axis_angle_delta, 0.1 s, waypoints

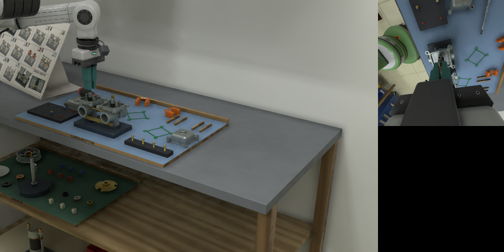R 624 32 149, 0 0 -100, 100 -7 0, 8. Base. Camera -581 -1080 705, 78 48 -39, 53 -85 2

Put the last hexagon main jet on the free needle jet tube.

position: 0.0 0.0 -0.3; gripper: 0.0
base: 0.0 0.1 0.0
